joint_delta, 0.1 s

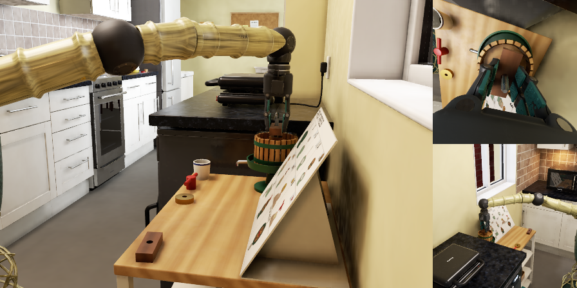R joints 110 -9 63 36 -55 -90 -39, 942 172 199, 0 -1 -100, 98 -20 0, 33. Torso joints 422. Camera 759 -982 400, 1 98 -22, 100 0 1

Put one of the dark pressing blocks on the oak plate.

R490507513514482508509491
